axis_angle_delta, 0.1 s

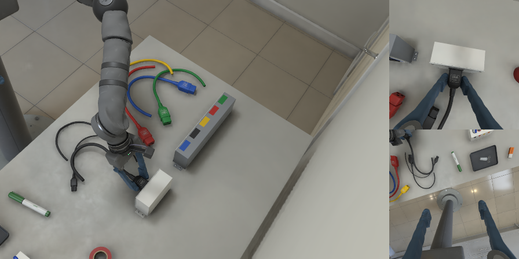R 385 -157 1164, 0 0 -100, 0 -100 0, 124. L 742 62 871, 41 5 -91, 13 -99 1, 32. Camera 1089 -324 2048, -25 47 -85, 74 66 14

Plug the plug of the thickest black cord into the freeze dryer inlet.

right position: 0.0 0.0 0.0
left position: 0.0 0.0 0.0; gripper: 5.3
